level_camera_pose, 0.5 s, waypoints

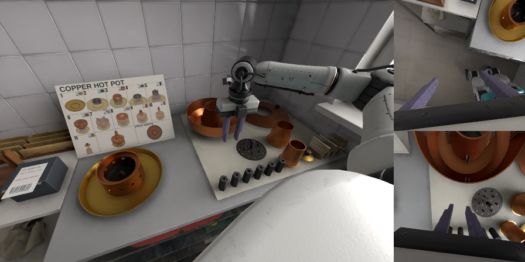R 131 397 437, 0 100 1, 98 0 19, 36. L -390 237 -68, 0 100 0, 77 0 64, 128. Base. Head -40 40. Camera 1367, 0 64 77, 100 0 0
R533599359500600501598500519036 L402559233500600500577500564128 B500500500 E500500

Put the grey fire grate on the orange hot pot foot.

R561606367500600500599500515036
